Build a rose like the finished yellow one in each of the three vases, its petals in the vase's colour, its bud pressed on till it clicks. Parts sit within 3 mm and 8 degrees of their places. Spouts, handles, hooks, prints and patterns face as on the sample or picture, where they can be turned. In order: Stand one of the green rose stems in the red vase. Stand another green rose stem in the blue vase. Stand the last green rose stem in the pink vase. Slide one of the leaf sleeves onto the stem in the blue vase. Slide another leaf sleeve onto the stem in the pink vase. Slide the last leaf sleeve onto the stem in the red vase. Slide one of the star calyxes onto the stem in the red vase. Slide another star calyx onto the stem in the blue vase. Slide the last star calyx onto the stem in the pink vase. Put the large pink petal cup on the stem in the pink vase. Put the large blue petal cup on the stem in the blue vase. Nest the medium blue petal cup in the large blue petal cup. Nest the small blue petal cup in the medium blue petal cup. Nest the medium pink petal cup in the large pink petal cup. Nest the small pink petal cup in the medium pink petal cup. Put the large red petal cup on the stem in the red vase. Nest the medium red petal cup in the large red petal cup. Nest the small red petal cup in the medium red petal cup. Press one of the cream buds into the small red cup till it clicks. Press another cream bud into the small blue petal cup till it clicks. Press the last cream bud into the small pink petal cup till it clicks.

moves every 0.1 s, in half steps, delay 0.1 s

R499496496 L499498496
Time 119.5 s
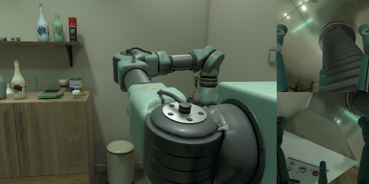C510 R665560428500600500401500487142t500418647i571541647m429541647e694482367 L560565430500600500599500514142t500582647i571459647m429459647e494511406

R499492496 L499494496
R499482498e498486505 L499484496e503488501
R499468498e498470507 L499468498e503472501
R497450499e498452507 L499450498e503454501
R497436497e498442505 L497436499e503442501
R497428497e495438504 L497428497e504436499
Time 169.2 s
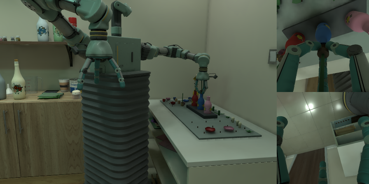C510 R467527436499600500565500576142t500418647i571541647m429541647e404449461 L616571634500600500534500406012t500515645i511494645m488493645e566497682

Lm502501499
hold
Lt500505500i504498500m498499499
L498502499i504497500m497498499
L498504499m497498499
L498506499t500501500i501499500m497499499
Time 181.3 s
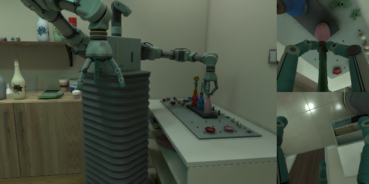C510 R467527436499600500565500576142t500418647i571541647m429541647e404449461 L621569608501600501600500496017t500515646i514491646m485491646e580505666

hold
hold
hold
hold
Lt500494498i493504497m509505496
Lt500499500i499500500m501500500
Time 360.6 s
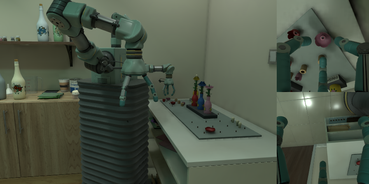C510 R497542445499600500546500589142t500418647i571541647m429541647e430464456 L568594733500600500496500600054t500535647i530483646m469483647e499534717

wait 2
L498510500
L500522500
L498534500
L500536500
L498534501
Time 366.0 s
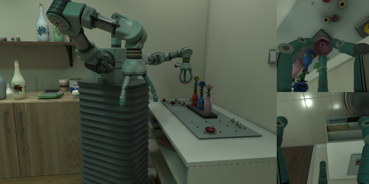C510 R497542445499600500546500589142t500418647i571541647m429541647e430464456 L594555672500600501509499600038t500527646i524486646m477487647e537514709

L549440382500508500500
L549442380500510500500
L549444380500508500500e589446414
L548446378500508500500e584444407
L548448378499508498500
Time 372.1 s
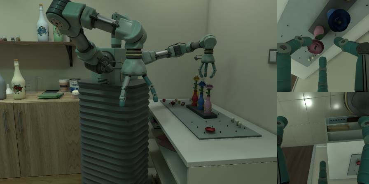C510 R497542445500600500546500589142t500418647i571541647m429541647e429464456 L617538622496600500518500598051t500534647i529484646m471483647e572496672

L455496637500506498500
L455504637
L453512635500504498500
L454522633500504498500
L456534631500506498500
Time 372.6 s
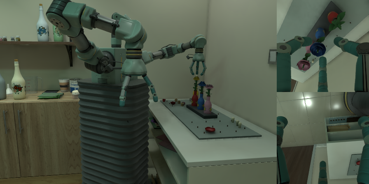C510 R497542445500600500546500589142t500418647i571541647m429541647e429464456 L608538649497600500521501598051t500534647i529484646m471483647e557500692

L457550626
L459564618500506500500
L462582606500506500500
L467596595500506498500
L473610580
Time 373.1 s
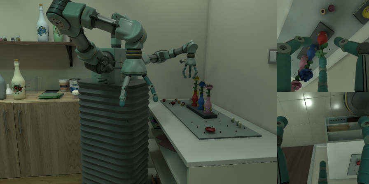C510 R497542445500600500546500589142t500418647i571541647m429541647e430464456 L600548674498600499525501597051t500534647i529484646m471483647e542511706

L476620566500504498500e444548526
L482628551500504498500e456544518
L485632537500506498500e466542512
L490632524
L492624517
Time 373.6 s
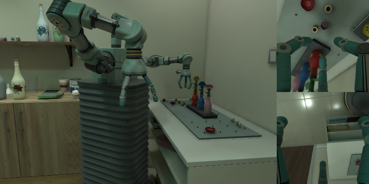C510 R497542445500600500546500589142t500418647i571541647m429541647e430464456 L596573688499600500528500596051t500534647i529484646m471483647e530521712

L494602509e498496501
L495574505500500498500e504488499
L496542501
hold
L498504500
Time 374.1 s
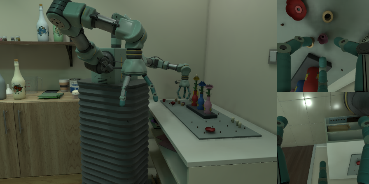C510 R497542445500600500546500589142t500418647i571541647m429541647e430464456 L595593690499600500530500595051t500534647i529484646m471483647e529521712

hold
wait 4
L499496498
hold
hold
L496496499
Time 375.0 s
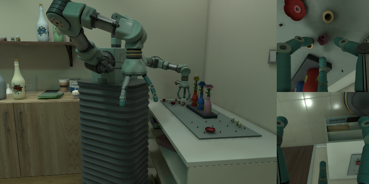C510 R497542445499600500546500589142t500418647i571541647m429541647e430464456 L595594690500600500530500595051t500534647i529484646m471483647e530521712

hold
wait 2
L498510501t500495500i496502500m505503500
L498522501e509488498
L498534501t500495500e514486495
L500536502t500497499i497502499m504502498e518484494
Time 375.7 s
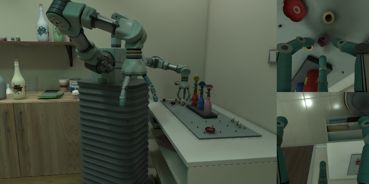C510 R497542445499600500546500589142t500418647i571541647m429541647e430464456 L595596690500600500530500595043t500529646i526485646m475485647e530521712

L500534500t500494498i492504498m508505497e516488494
L498528501t500500501i499500500m499500500e514490495
L498516500t500501501i501499501m498499501
hold
Lt500501500
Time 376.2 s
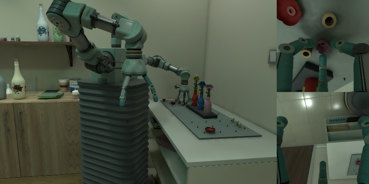C510 R497542445499600500546500589142t500418647i571541647m429541647e430464456 L595602690500600500530500595038t500527647i523486646m477487646e532519711

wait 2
Lt500495500i493504500m507504500
Li492505500m508505500
Lt500495500i496503500m504502500
Lt500495500i496502500m504502500
Lt500499499i498501499m502501499
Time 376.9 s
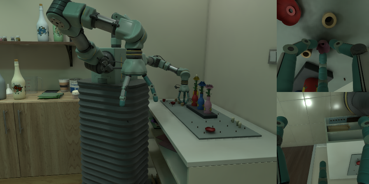C510 R497542445499600500546500589142t500418647i571541647m429541647e430464456 L595603690500600500530500595028t500523647i518489647m482490647e532518711

Lt500496498i493504497m506504497
Lt500494497i491506495m509505495
Lm508505496
Li492504497m507504497
hold
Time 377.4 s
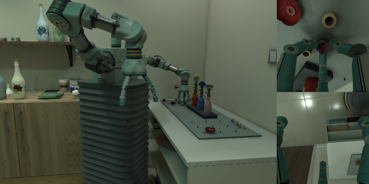C510 R497542445499600500546500589142t500418647i571541647m429541647e430464456 L595603690500600500530500595025t500522646i517490646m483491646e532518711

hold
hold
L498488500
L498474500
L499450498
L499428498500502500500
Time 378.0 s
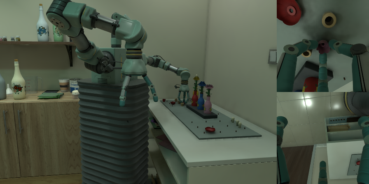C510 R497542445499600500546500589142t500418647i571541647m429541647e430464456 L595601690500600500530500595025t500522646i517490646m483491646e532518711

L500402492500506500500
L501382488500514500500
L503368478500520500500i493505496m508503497
L507362469500526500500
L510362457500530500500
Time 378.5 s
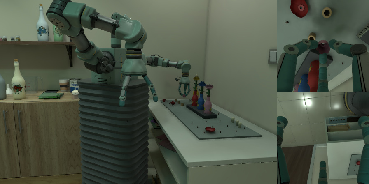C510 R497542445499600500546500589142t500418647i571541647m429541647e430464456 L595583688500600500535500594025t500522646i517490646m483491646e529517712

L515366446500532500500
L518374434500534500500
L521382421500534500500
L524394407500532500500
L529406396500532500500
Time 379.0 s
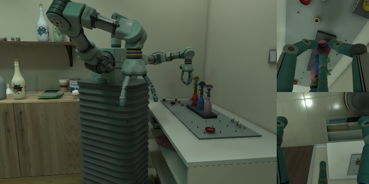C510 R497542445499600500546500589142t500418647i571541647m429541647e430464456 L599557677500600500555500584025t500522646i517490646m483490646e537513709

L532420386500532502500e585458436
L535432379500532502500
L537442373500532500500
L538454369500532500500
L538464367500532500500
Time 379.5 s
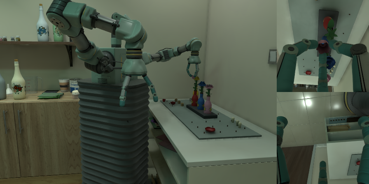C510 R497542445499600500546500589142t500418647i571541647m429541647e430464456 L606541655500600500572500569025t500522646i517490646m483490646e554505697

L539470365500534500500
L539474365500532500500
L539478365500532498500m507504497
L536488367498526500500
L537500373499520498500
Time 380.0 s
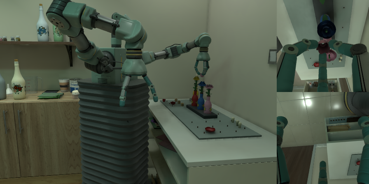C510 R497542445499600500546500589142t500418647i571541647m429541647e429464456 L614535628499600500586500551025t500522646i517490646m483490646e569498677

L530514394498512500500
L520526425
L510528457
hold
hold
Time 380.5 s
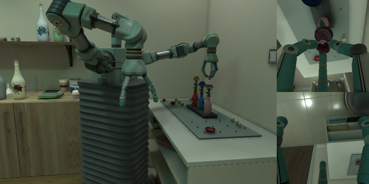C510 R497542445500600500546500589142t500418647i571541647m429541647e429464456 L620538608500600500590500543025t500522646i517490646m483490646e578498661

hold
hold
hold
hold
L500500502
L499500504
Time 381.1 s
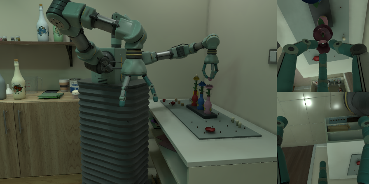C510 R497542445500600500546500589142t500418647i571541647m429541647e429464456 L620539607500600500590500543025t500522646i517490646m483490646e578498661

hold
hold
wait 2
L497508505500500498500
L494520507
L494528509
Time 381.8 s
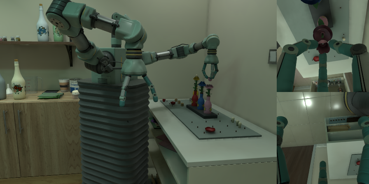C510 R497542445500600500546500589142t500418647i571541647m429541647e429464456 L620540607500600500590500543025t500522646i517490646m483490646e578499661

L496530507
L499526504
L500522502
L498520501
L498518501i492504497m506505497
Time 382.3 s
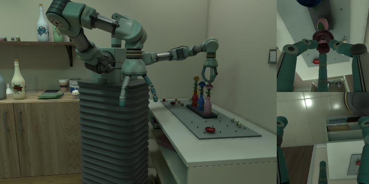C510 R497542445500600500546500589142t500418647i571541647m429541647e429464456 L620546608501600500590499543025t500522646i517490646m483490646e578502663

L498518501
L498516501
hold
L498506501
Lt500496499i495503498m505502499
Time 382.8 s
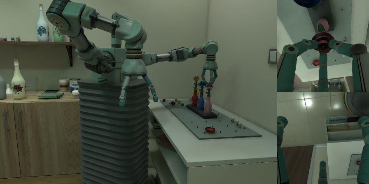C510 R497542445500600500546500589142t500418647i571541647m429541647e429464456 L620550608501600500590499543025t500522646i517490646m483491646e578505663

hold
Lm505502498
hold
hold
L498498501500506500500
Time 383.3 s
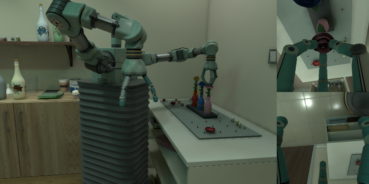C510 R497542445500600500546500589142t500418647i571541647m429541647e429464456 L620550608501600500590499543025t500522646i517490646m483491646e578505663

L498498500500510500500t500495498i495504497m506502497
L498496500500510498500
hold
Li494504497m506503498
L498498501500502500500
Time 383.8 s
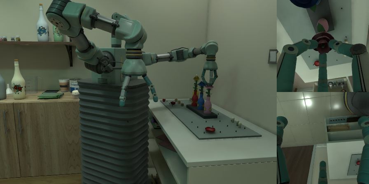C510 R497542445500600500546500589142t500418647i571541647m429541647e429464456 L620550608501600500592499539025t500522646i517490646m483490646e578505663

Li493504497
Lt500495498m506504497
hold
Lt500497499i496502499m503502499
Lt500500501i500501500m500499500
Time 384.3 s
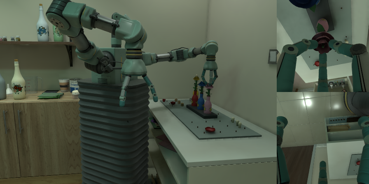C510 R497542445500600500546500589142t500418647i571541647m429541647e429464456 L620550608501600500592499538025t500522646i517490646m483491646e578505663

Lt500502500i501499500m499499500
Lt500503500i502499500m498498500
Lt500504500i503498500m497498500
Lt500507500i508496500m492495500
Lt500515500i514492500m485492500
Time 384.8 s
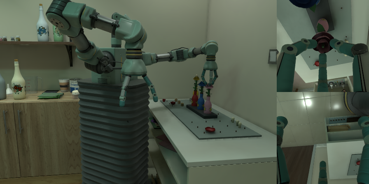C510 R497542445500600500546500589142t500418647i571541647m429541647e429464456 L620550608501600500592499538031t500525647i519489646m481489646e578505663

Lt500514500i514492500m485492500
Li510494500
hold
hold
hold
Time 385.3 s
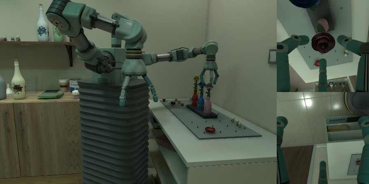C510 R497542445500600500546500589142t500418647i571541647m429541647e429464456 L620550608501600500592499538066t500541647i535480647m465480646e578505663

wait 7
L500498502500502500500
L500498502500506502500
L500498502500508502500
L500504502
L500516502
L498532501500502500500
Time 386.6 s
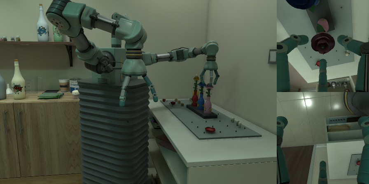C510 R497542445500600500546500589142t500418647i571541647m429541647e429464456 L620550608500600500594500535067t500541647i535479647m464479646e578505663

L498544501
L498552501
L498556501
L498554501
L498548501
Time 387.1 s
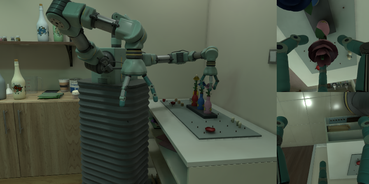C510 R497542445500600500546500589142t500418647i571541647m429541647e429464456 L620560608500600500594500534067t500541647i535479647m464479646e578509664

L498536501
hold
hold
hold
hold
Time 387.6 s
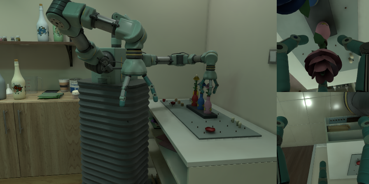C510 R497542445500600500546500589142t500418647i571541647m429541647e429464456 L620566608500600500594500534067t500541647i535479647m464479646e578513664

L498498501500492500500
L498498501500484500500
L498498501500478500500
L498498501500480500500
L498498501500484500500
L500496502500488500500
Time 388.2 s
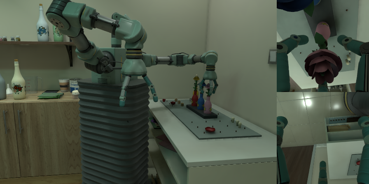C510 R497542445500600500546500589142t500418647i571541647m429541647e429464456 L620566608500600500590500543067t500541647i535479647m464479646e578514664

L500496500500492500500
hold
hold
L498498501
hold
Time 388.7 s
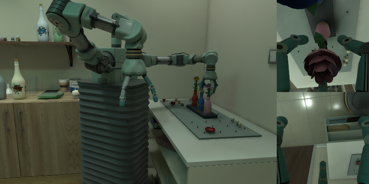C510 R497542445500600500546500589142t500418647i571541647m429541647e429464456 L620566608500600500588500548067t500541647i535479647m464479646e578514664

hold
L498498501500508500500
L498494501500514500500
L498482501500518500500
L498466501500516500500
L498444501
L498426501
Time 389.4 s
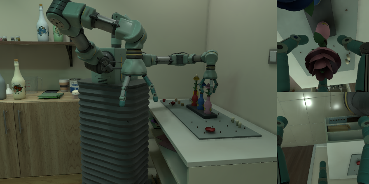C510 R497542445500600500546500589142t500418647i571541647m429541647e429464456 L620564608500600500591500541067t500541647i535479647m464479646e578513664

L498414500
L497412497
L495420486
L490436473
L486466449
